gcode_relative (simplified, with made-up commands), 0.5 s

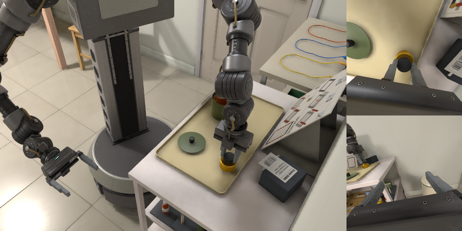R 448 -350 725, 90 43 -8, 43 -90 0, 110. L 624 103 755, 0 0 -100, 90 43 0, 35. Base. Camera 1094 -374 1545, -63 36 -69, 49 87 0

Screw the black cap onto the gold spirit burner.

T2 G91 G1 X-0.7 Y0.8 Z-0.4 A-0.1 B0.3 C-59.8 S0.3
